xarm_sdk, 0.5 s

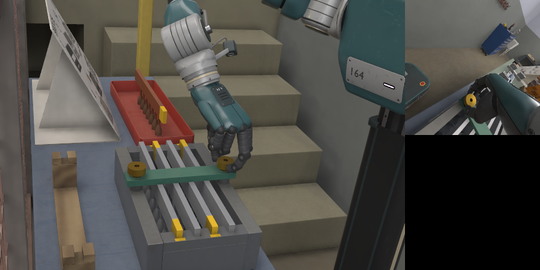R 421 -33 120, 0 0 -100, -19 98 0, 24, tips 14 28 124, 24 66 126, 6 66 125, -10 42 56, -22 42 51. Base. Camera 968 572 549, -57 -70 -43, -80 59 10
arm.set_servo_cartesian([421.1, -32.8, 120.4, 180.0, -0.2, -168.9])
arm.set_gripper_position(209)
arm.move_thumb(14.2, 27.6, 123.6)
arm.move_index(24.1, 66.3, 125.5)
arm.move_middle(5.8, 66.2, 125.1)
arm.move_ring(-10.0, 42.1, 56.0)
arm.move_little(-21.8, 41.7, 51.0)
base.move(0.0, 0.0, 0.0)

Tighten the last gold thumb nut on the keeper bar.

arm.set_servo_cartesian([422.2, -33.6, 120.2, 179.8, 0.3, -180.9])
arm.set_gripper_position(81)
arm.move_thumb(15.9, 46.0, 117.9)
arm.move_index(21.9, 55.1, 122.2)
arm.move_middle(6.3, 57.0, 121.4)
arm.move_ring(-10.5, 41.6, 56.2)
arm.move_little(-21.1, 40.9, 51.8)
